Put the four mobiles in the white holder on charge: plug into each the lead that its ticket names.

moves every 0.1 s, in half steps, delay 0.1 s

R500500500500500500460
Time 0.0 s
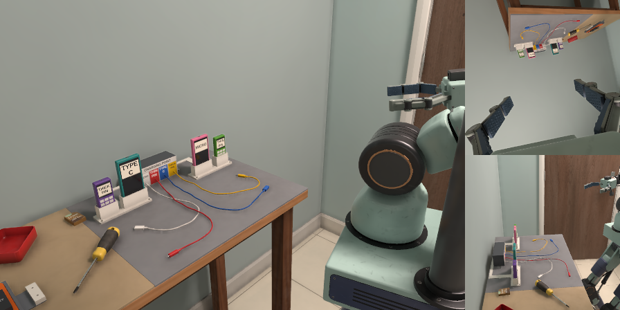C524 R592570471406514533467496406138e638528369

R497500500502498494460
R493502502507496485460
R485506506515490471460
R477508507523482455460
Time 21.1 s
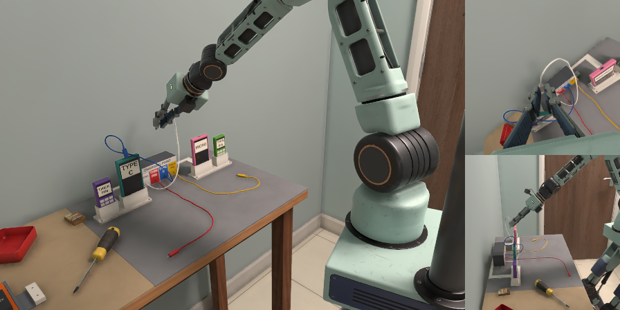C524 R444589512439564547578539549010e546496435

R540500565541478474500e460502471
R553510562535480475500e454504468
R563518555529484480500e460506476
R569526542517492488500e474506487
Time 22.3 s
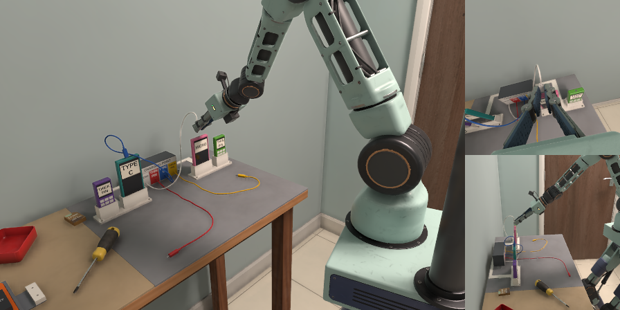C524 R470601528444560557571500570010e533499430

hold
hold
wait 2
R502502501
R503506502
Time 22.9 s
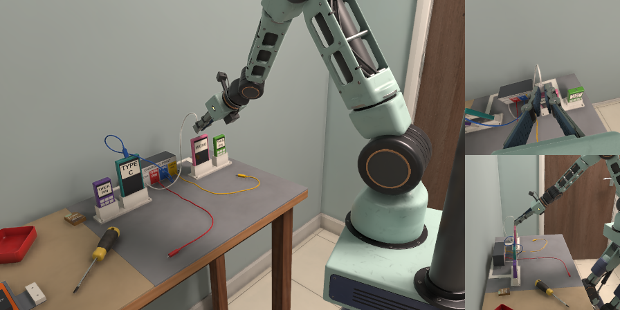C524 R470601528444560557571500570010e533499430

R505508504503502500500
R506510502
R503510500
R500508500
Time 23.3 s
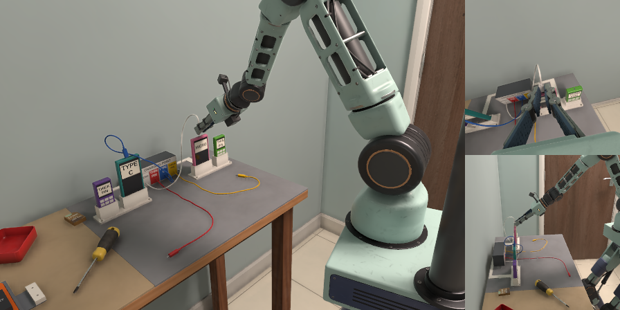C524 R471603529444559558572499570010e531500430

R500508500
R500506500
R500506500
R500506500
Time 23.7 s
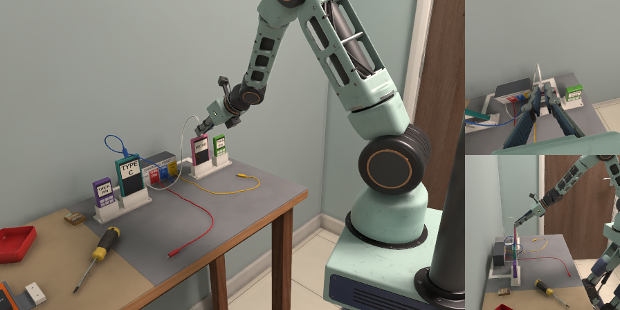C524 R471604529444559558572499570010e530500430

hold
hold
R500510500
R500516500498500496500
R500522500
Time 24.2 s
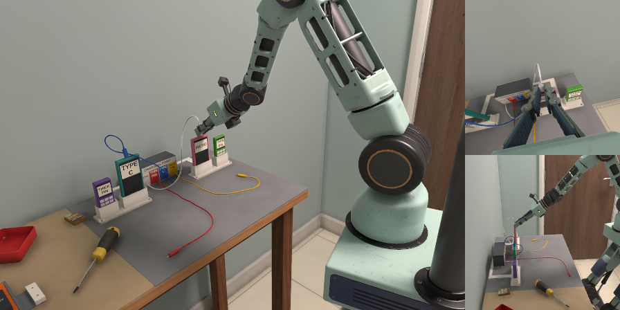C524 R471605529444559558572499570010e529501430

R500526500
R501526498497500498500
R501530498
hold
